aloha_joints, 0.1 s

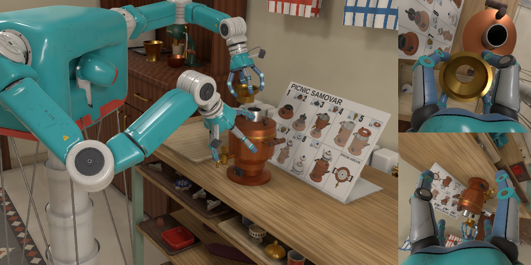R joints 49 17 -32 98 -129 80 95, 508 8 247, 31 60 -74, -82 56 11, 126, tips 0 -73 123, 72 0 123, 0 72 123, -72 0 123. L joints 57 90 -57 114 -91 62 -27, 465 386 268, 34 -16 -92, 35 -89 29, 73, tips 0 47 123, 43 0 123, 0 -40 123, -42 0 123. Torso joints 483. Base. Camera 735 -1048 675, -27 89 -36, 95 30 4
[0.989, 1.568, -0.989, 1.983, -1.582, 1.080, -0.469, 0.58, 0.000, 0.047, 0.123, 0.043, 0.000, 0.123, 0.000, -0.040, 0.123, -0.042, 0.000, 0.123, 0.847, 0.304, -0.557, 1.714, -2.246, 1.389, 1.656, 1.00, 0.000, -0.073, 0.123, 0.072, 0.000, 0.123, 0.000, 0.072, 0.123, -0.072, 0.000, 0.123, 0.483, 0.000, 0.000, 0.000]

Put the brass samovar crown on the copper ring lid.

[1.077, 1.419, -0.969, 1.965, -1.686, 1.209, -0.235, 0.46, 0.000, 0.041, 0.123, 0.028, -0.001, 0.121, 0.000, -0.026, 0.120, -0.027, -0.001, 0.121, 0.842, 0.304, -0.559, 1.713, -2.248, 1.385, 1.654, 1.00, 0.000, -0.073, 0.123, 0.072, 0.000, 0.123, 0.000, 0.072, 0.123, -0.072, 0.000, 0.123, 0.486, 0.000, 0.000, 0.000]
